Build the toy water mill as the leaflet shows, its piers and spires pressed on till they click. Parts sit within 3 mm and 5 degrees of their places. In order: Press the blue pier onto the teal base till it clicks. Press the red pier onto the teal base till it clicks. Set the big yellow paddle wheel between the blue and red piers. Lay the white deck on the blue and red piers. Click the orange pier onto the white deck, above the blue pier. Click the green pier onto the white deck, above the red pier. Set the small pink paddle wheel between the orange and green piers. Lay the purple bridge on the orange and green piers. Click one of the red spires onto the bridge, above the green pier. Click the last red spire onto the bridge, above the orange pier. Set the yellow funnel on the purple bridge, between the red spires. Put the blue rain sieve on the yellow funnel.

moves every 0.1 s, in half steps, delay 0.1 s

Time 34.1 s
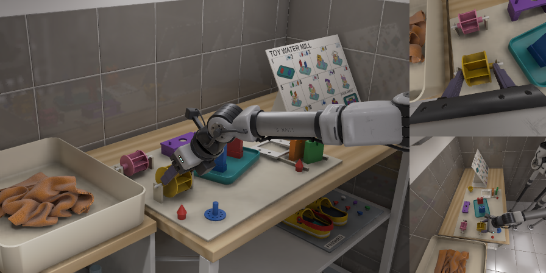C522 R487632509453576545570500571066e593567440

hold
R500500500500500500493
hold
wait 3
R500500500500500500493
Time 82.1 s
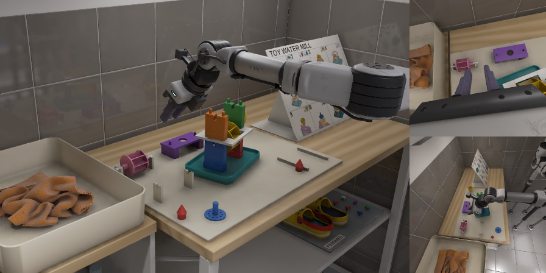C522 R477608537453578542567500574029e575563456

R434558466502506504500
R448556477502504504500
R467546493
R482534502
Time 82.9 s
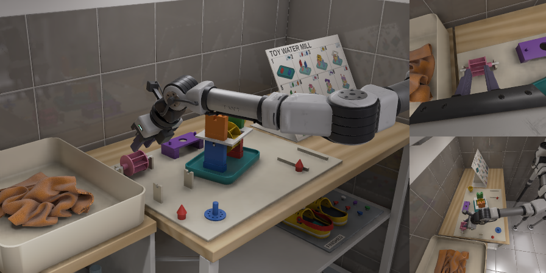C522 R463623532453576545570500572029e571574462

R500500500500500500538
hold
hold
hold
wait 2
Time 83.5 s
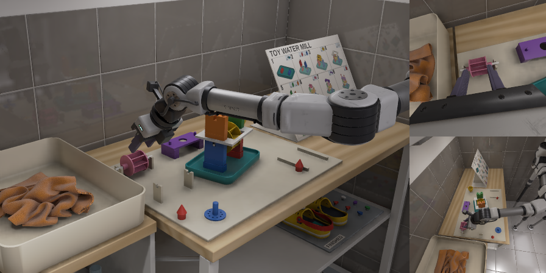C522 R463623532453576545570500572048e571574462

hold
hold
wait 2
R496516502
R493530507
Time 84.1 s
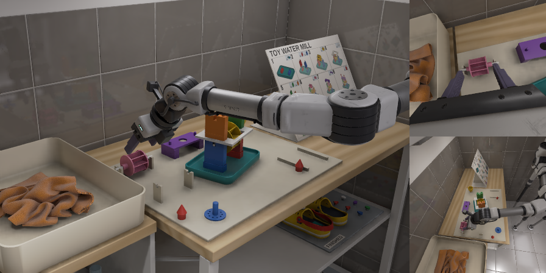C522 R463624532453576545570500572067e571574462

R489542511
R489538511
R491534509
R493528507
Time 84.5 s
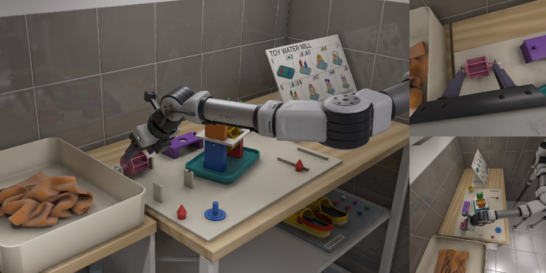C522 R461631534453576545570500571067e569579465

R492520505
R496512502
R498506502
hold
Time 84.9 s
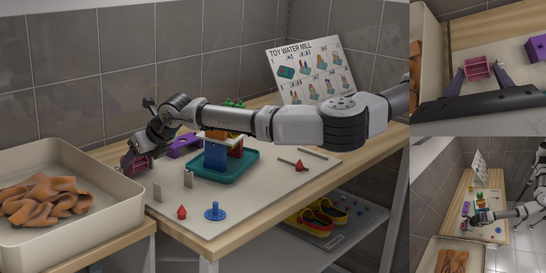C522 R460634535453576545570500571067e568580467

hold
hold
R500500500500500500493
hold
hold
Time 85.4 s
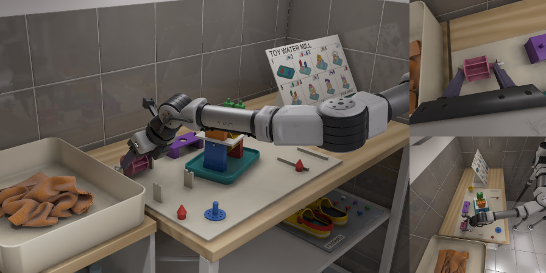C522 R460634535453576545570500571065e568580467

R500500500500500500493
hold
R500500500500500500493
hold
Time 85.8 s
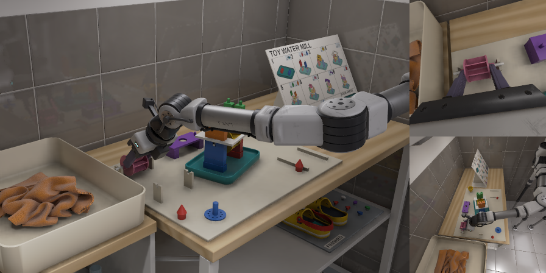C522 R460635535453576545570500571049e568580467

R500500500500500500493
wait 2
R502472500
R508444501500498500500
R527416509500496500500
R550410517500494500500
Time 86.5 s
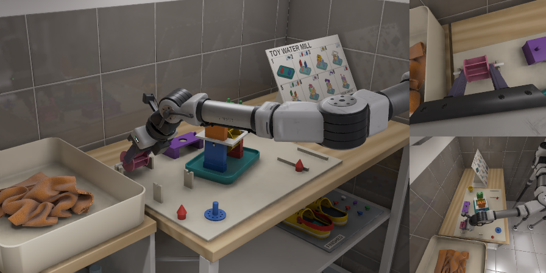C522 R461628535453576545569501572049e569575464

R565408524500492500500
R573414525500490498500
R575416529500490498500
R577418529500490500500
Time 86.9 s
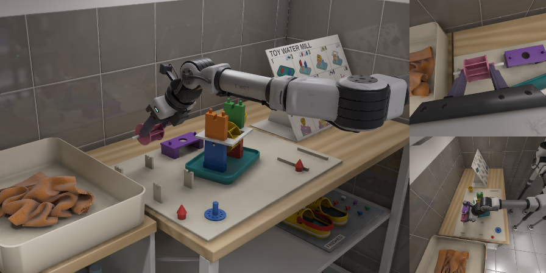C522 R474610539450576542565500576049e575561456

R579420528500490500500
R583424530500490500500
R587430530500490498500
R593440529500490500500
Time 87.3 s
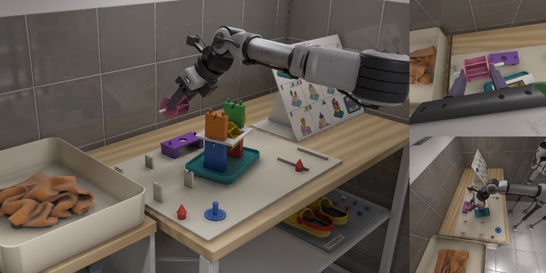C522 R491594545447576538559501581049e581548452

R601460524502490500500
R607482522502490500500
R598508513500490498500
R579522508500492498500
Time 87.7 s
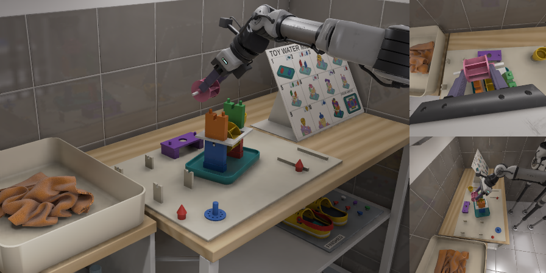C522 R511587549444575535553500585049e588540448

R547534503
R520534500
R502522500500500500500
R498508500
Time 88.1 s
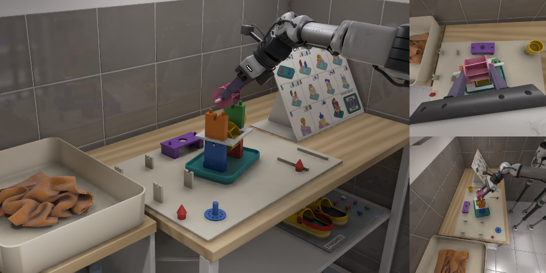C522 R519593549444576533551500586049e590542446

hold
hold
R500500500
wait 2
R500506500
R500514500
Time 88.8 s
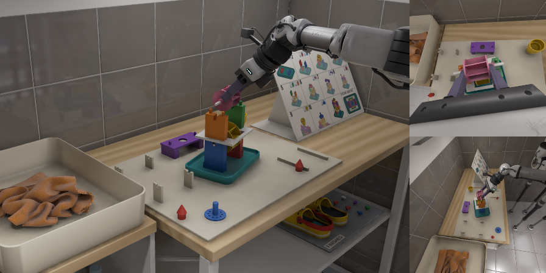C522 R519593549443575533550500586049e589542447

R500520500
R500520500
R500520500
R500518500
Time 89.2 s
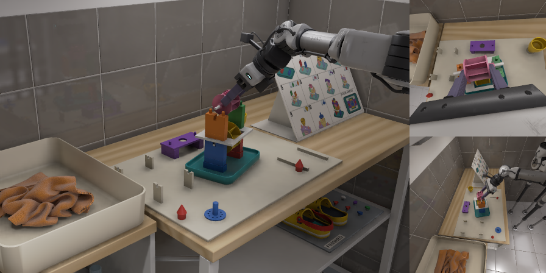C522 R519597549443576533550500586049e589544446

R500514500
R500510500
R500510500
R500512500
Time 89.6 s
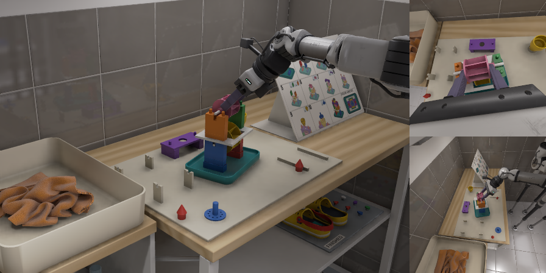C522 R519600549443575533550500586049e588546446

R500514500
R500514500
R500512500
R500508500
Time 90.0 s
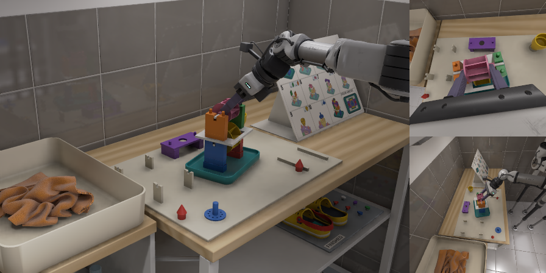C522 R519602549443576533550500586049e588547446

hold
R502502500
hold
hold
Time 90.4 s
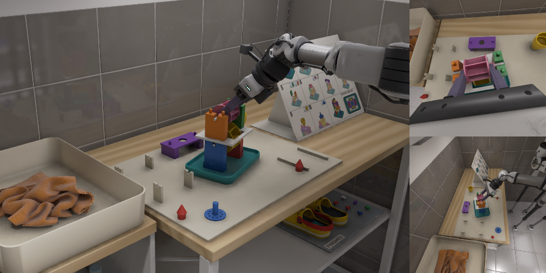C522 R519603549443575533550500586049e588548446

hold
R500502500500500500510
R500502500500500500508
hold
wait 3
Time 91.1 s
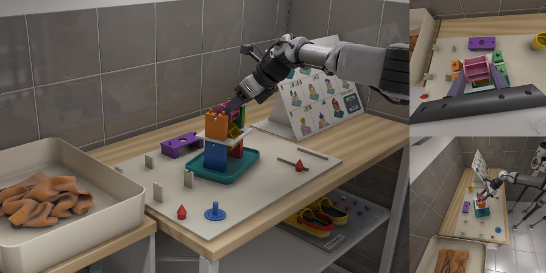C522 R519603549443575533551500586057e588548446

hold
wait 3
R513464491
R527434485
R521434492500492500500e522450500
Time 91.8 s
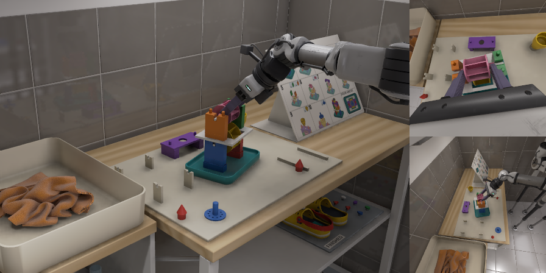C522 R521599548443575533550500586057e591544445

R501460506500484500500
R478482524500472500500
R465492532500464502500
R458498538500460502500
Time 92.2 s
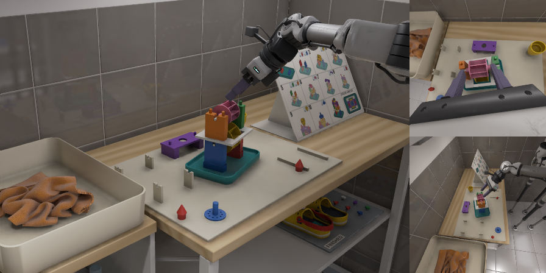C522 R520592550439575525538500592057e585538452

R456500539500458502500
R454502543500458502500
R454504545500458502500
R454514545500458504500
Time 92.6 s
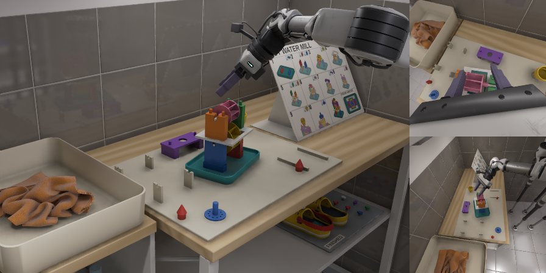C522 R511592558434575507511500599057e572536469

R456526541500458504500
R461538534500458502500
R467544531498458502500
R470550527498458502500
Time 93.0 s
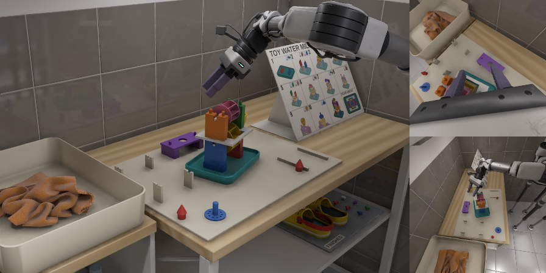C522 R503598566433574488481500598057e561539488

R474554527498460502500
R474554525500460502500
R474556525500458502500
R474558525498458502500
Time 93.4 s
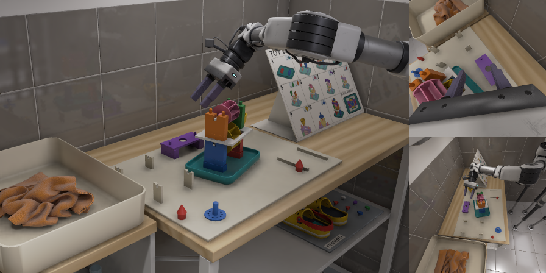C522 R498608572439573469454500589057e555548506

R476562522498460502500
R476564518498464502500
R477562510498470502500
R482552502
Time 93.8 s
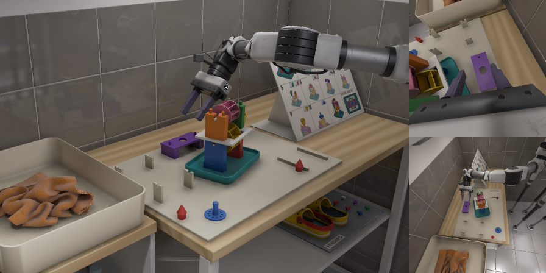C522 R493621576449571452432500573057e554558522

R487538493500494500500
R493520493
hold
hold
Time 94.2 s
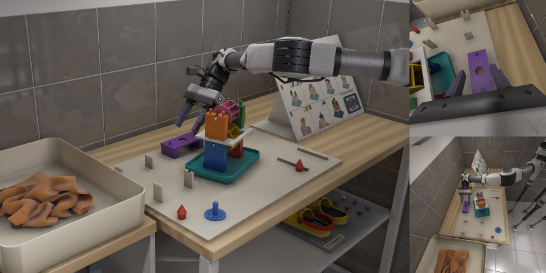C522 R491627575451571449428500569057e553562524

hold
hold
R500500500500500500521
hold
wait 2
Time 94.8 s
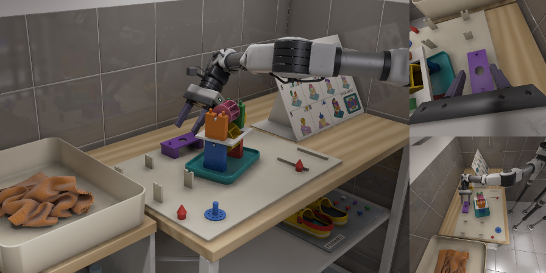C522 R491627575451571450428500570067e553562524

hold
hold
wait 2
R496514496
R491528493
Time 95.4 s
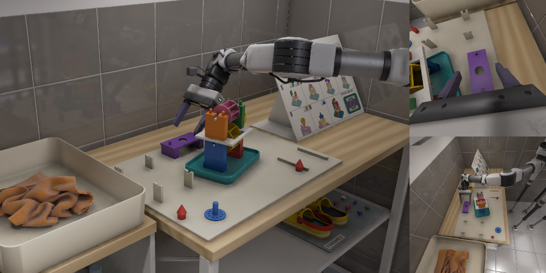C522 R491628575451571450428500570078e553562524

R489540489
R489540487
R489536487
R491530491
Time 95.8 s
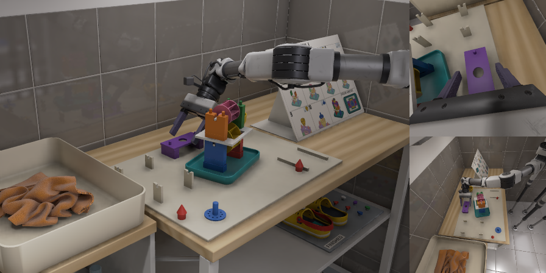C522 R488636573451571449428500570078e553566523

R493522495
R496512496
hold
hold
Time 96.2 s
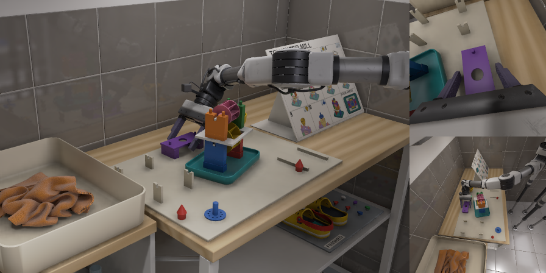C522 R487639572451571450428500570078e553568524

hold
R500502500500500500493
hold
R500500500
hold
R500500500500500500493
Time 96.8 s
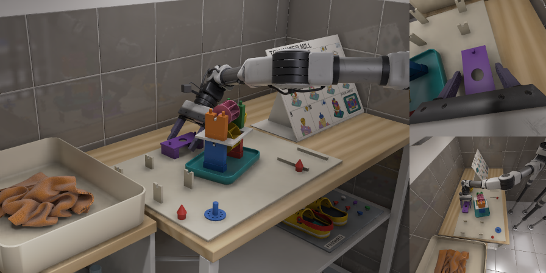C522 R487639572451571450428500570071e553568524

R500500500
R500500500500500500493
hold
R500500500500500500493
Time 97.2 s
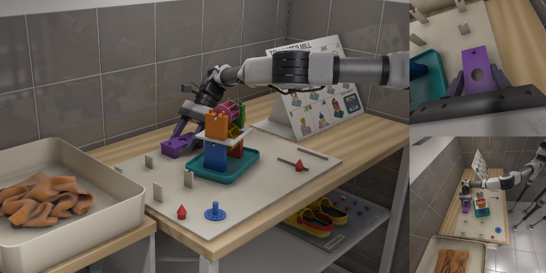C522 R487639572451571450428500570057e553568524

hold
hold
hold
R502474500500500500493
R504444498500500500504
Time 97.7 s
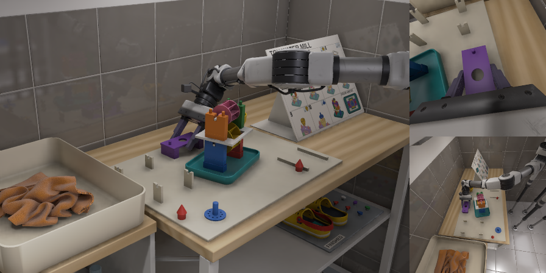C522 R487638572451571449428500570056e553567523

R511412491500496502500
R523400484500492500500
R532394479500488500500
R538394476500486500500e508428475
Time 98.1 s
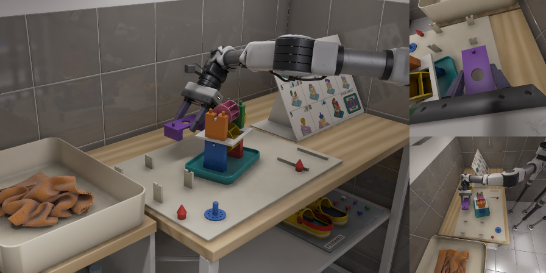C522 R491619569453571448426500567056e553556518

R542394474500484500500e514414479
R543396472500484500500
R551402467500484498500
R561412462500484498500
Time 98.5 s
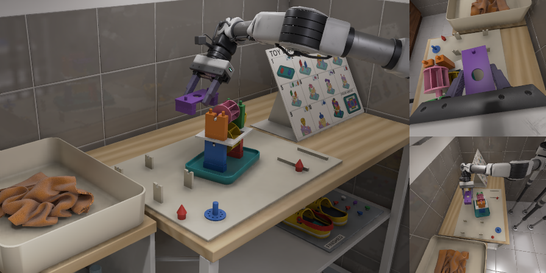C522 R498601564457571444420499560056e556544514

R576428458500486500500
R588448455500488500500
R588468459498490500500e528448455
R579484466e527450467
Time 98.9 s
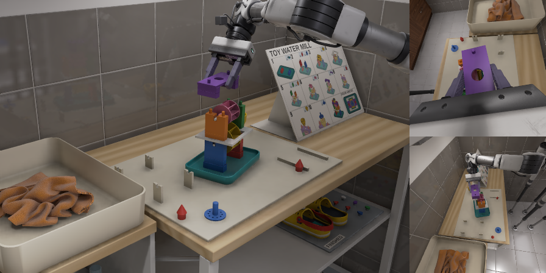C522 R515587554462571441415499552056e561532502

R554504479500496498500e516472480
R529518489
R508520497
hold
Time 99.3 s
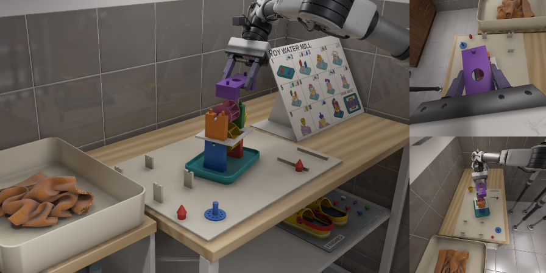C522 R523589551464572440414499551056e562529499

hold
hold
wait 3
R483506488
R466512477
